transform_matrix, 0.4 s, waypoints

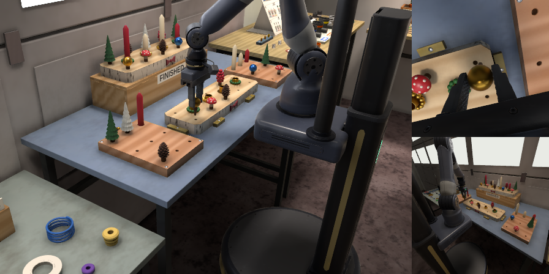R 357 220 115, -1 0 -100, 2 100 0, 35. Base. Camera -281 1282 680, 42 -76 -49, -86 -50 4
matrix: -1.000 0.020 -0.009 0.357 0.020 1.000 0.000 0.220 0.009 0.000 -1.000 0.115; gripper: 0.035
base: 0.000 0.000 0.000

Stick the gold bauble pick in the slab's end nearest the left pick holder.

matrix: -1.000 0.020 -0.007 0.360 0.020 1.000 -0.005 0.208 0.007 -0.005 -1.000 0.101; gripper: 0.031
